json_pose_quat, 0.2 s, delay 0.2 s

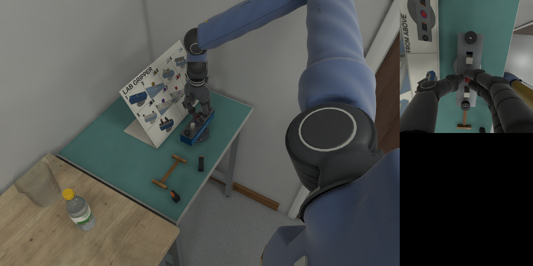R 274 -847 121, 0 0 -100, -84 55 0, 0, tips 0 -14 176, 15 2 175, -15 14 178. Base. Camera 313 60 1071, -4 -65 -76, -100 5 0
{"arm": {"position": [0.274, -0.847, 0.121], "rotation": [0.002, 0.476, -0.879, 0.002], "gripper": 0.000, "thumb": [0.000, -0.014, 0.176], "index": [0.015, 0.002, 0.175], "middle": [-0.015, 0.014, 0.178]}, "base": [0.000, 0.000, 0.000]}

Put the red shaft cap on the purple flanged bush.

{"arm": {"position": [0.274, -0.846, 0.123], "rotation": [0.002, 0.476, -0.879, 0.001], "gripper": 0.014, "thumb": [0.000, -0.025, 0.176], "index": [0.015, 0.016, 0.177], "middle": [-0.015, 0.024, 0.178]}}
